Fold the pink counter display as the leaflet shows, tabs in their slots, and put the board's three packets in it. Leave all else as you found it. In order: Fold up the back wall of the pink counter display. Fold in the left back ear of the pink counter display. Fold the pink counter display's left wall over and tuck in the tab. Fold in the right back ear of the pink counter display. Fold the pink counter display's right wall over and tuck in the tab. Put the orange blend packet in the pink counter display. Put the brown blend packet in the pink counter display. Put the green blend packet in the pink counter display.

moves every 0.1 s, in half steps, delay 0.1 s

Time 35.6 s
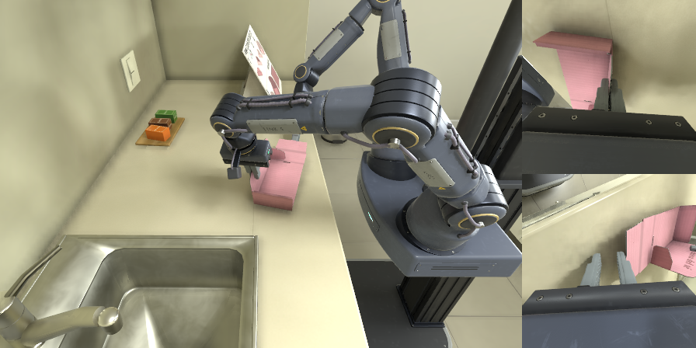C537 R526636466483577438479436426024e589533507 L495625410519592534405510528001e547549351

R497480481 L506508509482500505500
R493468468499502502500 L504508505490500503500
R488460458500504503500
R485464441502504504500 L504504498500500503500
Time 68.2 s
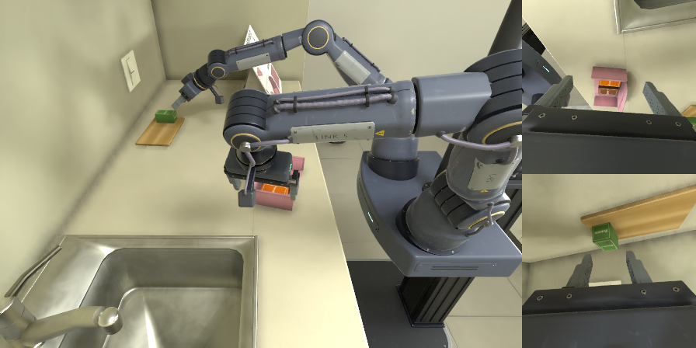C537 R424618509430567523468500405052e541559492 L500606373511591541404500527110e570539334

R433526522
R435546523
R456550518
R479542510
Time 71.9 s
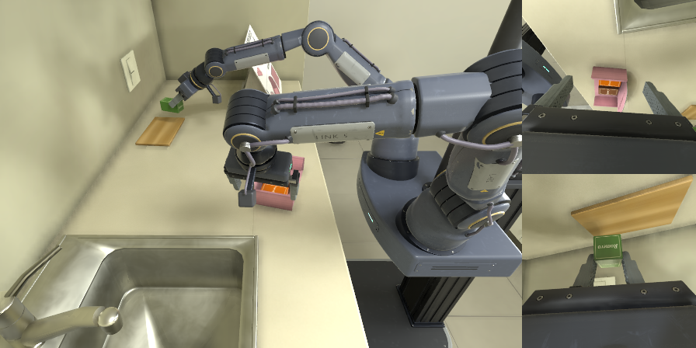C537 R424615503429566524468500405039e542556488 L500606373511591541404500527110e570539334

R584480436
R584480436
R582482435500498500500
R585480435
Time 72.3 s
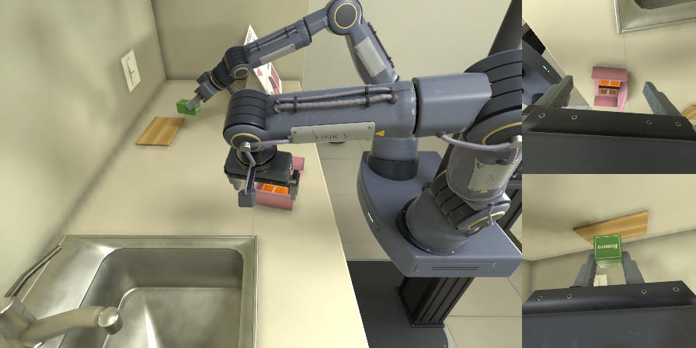C537 R442611489429567523469500405039e556541481 L500606373511591541404500527110e570539334

R585480435
R585482435
R582484435501498498500
R583484434
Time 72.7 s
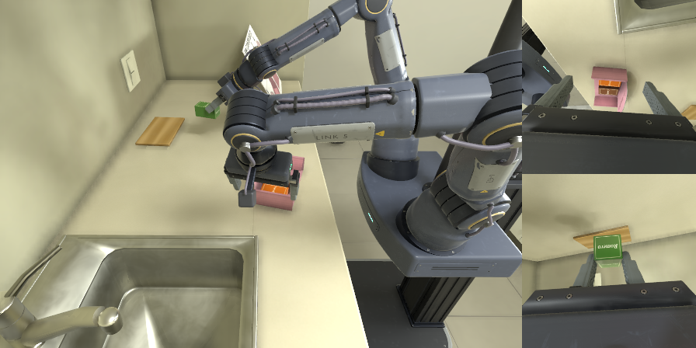C537 R461607475429567522470500405039e571531475 L500606373511591541404500527110e570540334

R584486436
R585490435
R583490434
R586492433500498500500
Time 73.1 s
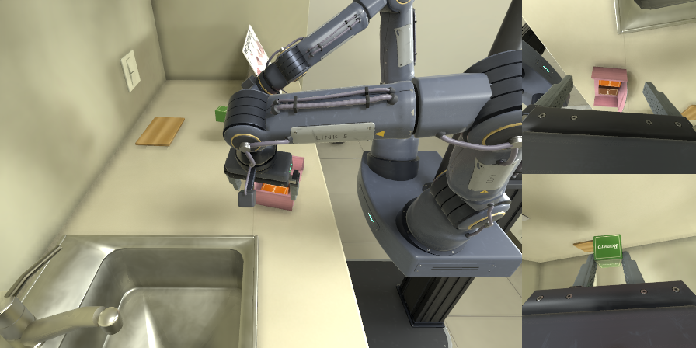C537 R479604460429567521471500404039e584526473 L500606373511591541404500527110e570540334

R584492436
R585492435
R583494434
R585494435501498498500
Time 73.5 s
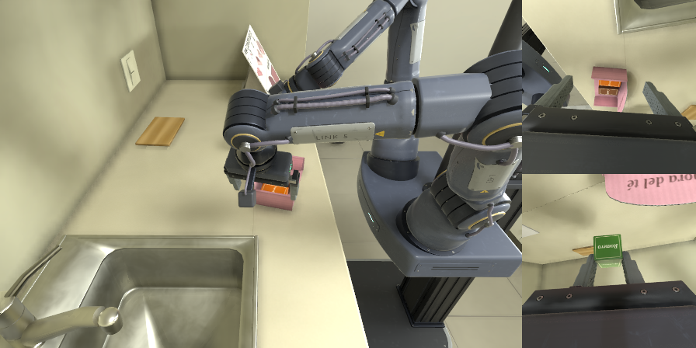C537 R499603444428567521472500404039e595524475 L500606373511591541404500527110e569540334

R584500436
R576516441
R558542452500500500500
R526574477
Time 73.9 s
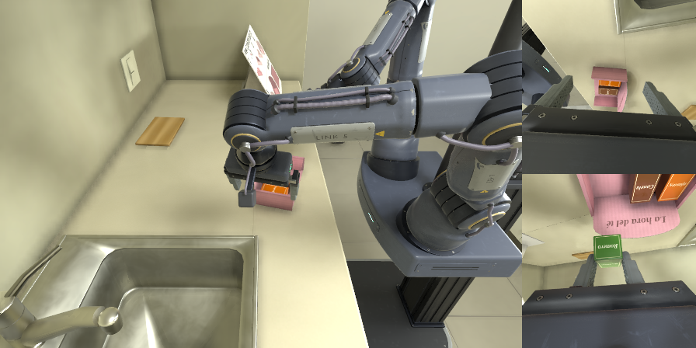C537 R515604432429567520473500404039e598523473 L500606373511591541404500527110e569540334

R505580493
R499546502
hold
hold
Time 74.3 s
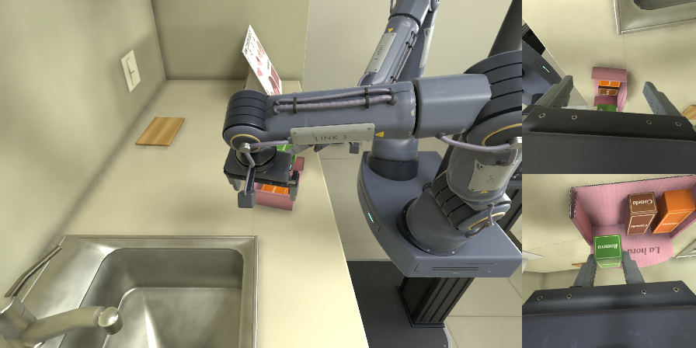C537 R517618429429567520473500404039e595524462 L500607373511591541404500527110e569540334

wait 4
R500498503
hold
hold
hold
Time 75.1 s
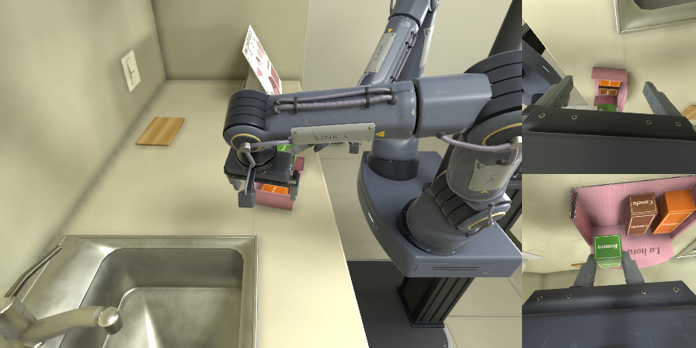C537 R517618430429567520473500404039e595524462 L500606373511591541404500527110e569540334

R499524502
R499550502
R498562503
R498556503
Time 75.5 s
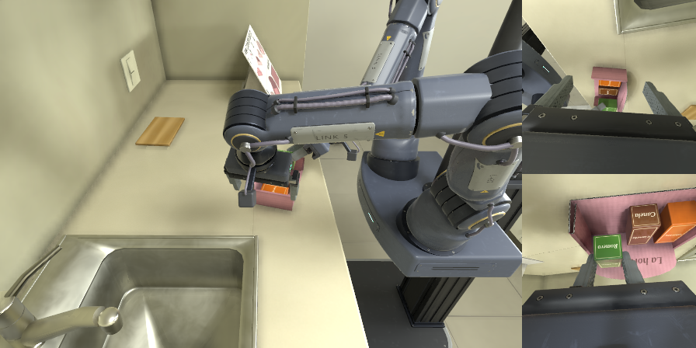C537 R517625430429567520473500404038e593525457 L500606373511591541404500527110e569540334

R500542503
R503526502
R503510502
R502502501
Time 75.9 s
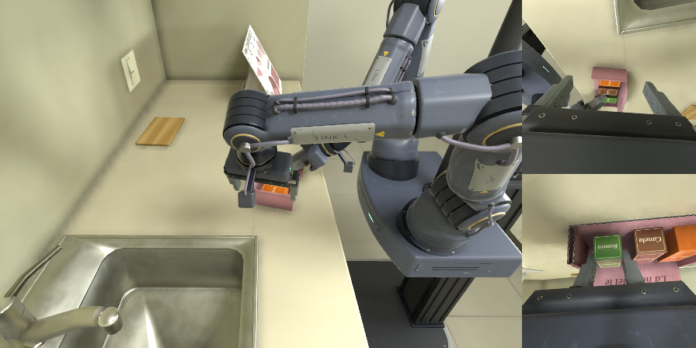C537 R516633430429567520473500404038e589528448 L500606373511591541404500527110e569540334

hold
hold
R502498501500500500514
R502498501500500500506
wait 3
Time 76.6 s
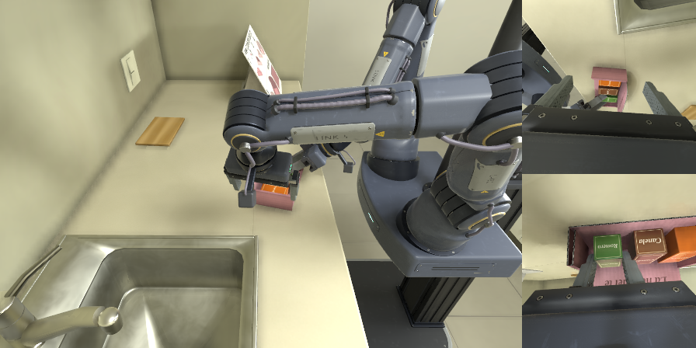C537 R516633430429567520473500404045e589528448 L500606373511591541404500527110e569540334

hold
R503494502
R510462500
R517430500500500500540
R530420506500500500540
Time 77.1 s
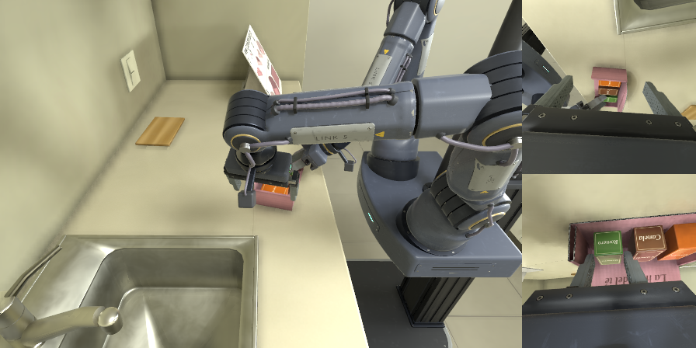C537 R517630430429567520473500404044e590527451 L500607373511591541404500527110e569540334

R541424514500500500540
R545430519500500500540
R547430520500502500540
R550430520502502501539
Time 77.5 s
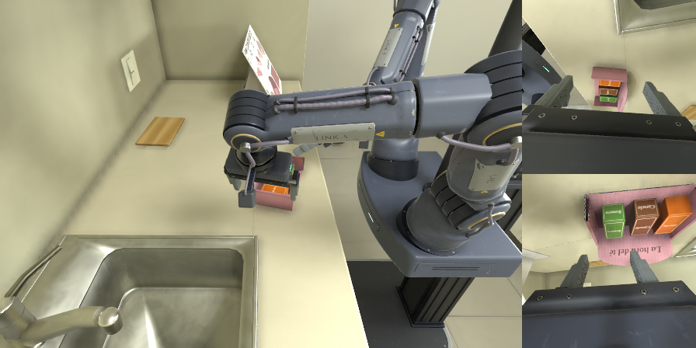C537 R525613432429567519474500404071e599523470 L500606373511591541404500527110e569540334

R547436520
R530460513
R511484505
hold
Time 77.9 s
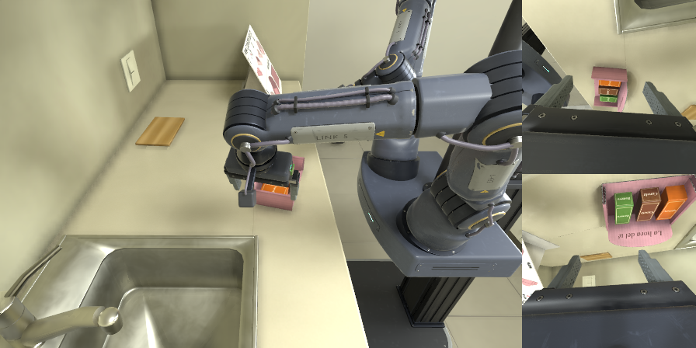C537 R533601435429567520473500404097e605524486 L500606373511591541404500527110e569540334

hold
hold
hold
R502500501
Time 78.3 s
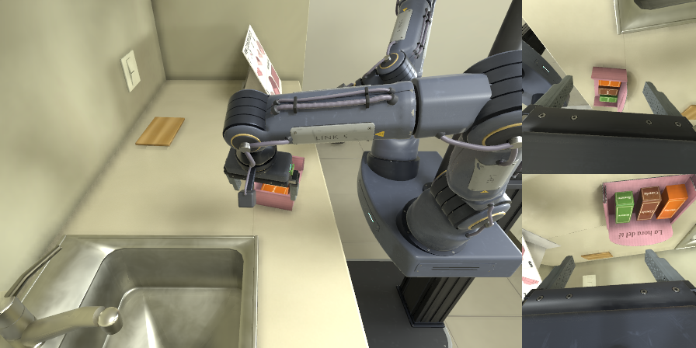C537 R533600435429567521473501404110e605524486 L500606373511591541404500527110e569540334

hold
hold
hold
hold
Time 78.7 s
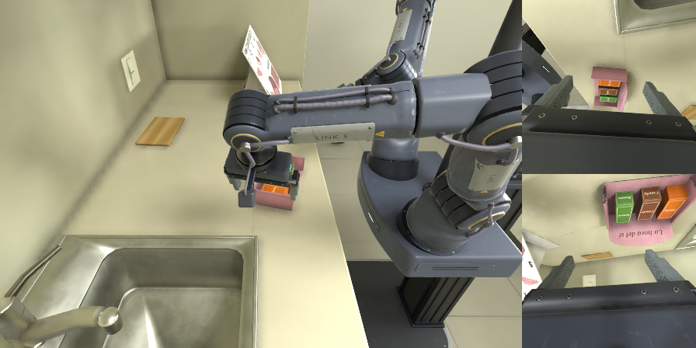C537 R533601435429567521473501404110e605524486 L500606373511591541404500527110e569540334

hold
hold
hold
hold
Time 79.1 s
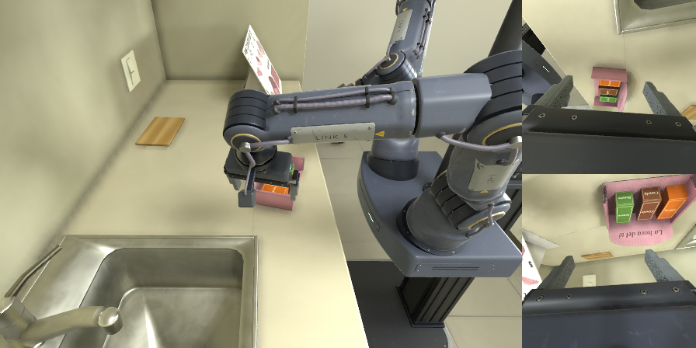C537 R533601435429567521473501404110e605524486 L500606373511591541404500527110e569540334

done
